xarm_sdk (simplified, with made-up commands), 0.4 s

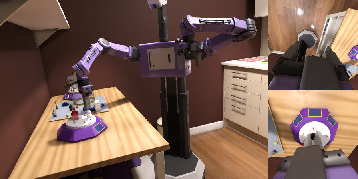R 641 -257 133, 0 0 -100, 50 87 0, 14. L 361 249 303, 0 0 -100, 71 -71 0, 94. Base. Camera 1391 497 459, -84 -49 -24, -48 87 -10
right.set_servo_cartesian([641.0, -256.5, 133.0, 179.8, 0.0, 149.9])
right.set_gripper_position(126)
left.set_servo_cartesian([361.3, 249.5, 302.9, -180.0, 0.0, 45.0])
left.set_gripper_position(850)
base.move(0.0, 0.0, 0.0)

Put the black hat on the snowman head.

right.set_servo_cartesian([641.6, -256.8, 124.8, 179.8, 0.0, 149.9])
right.set_gripper_position(3)
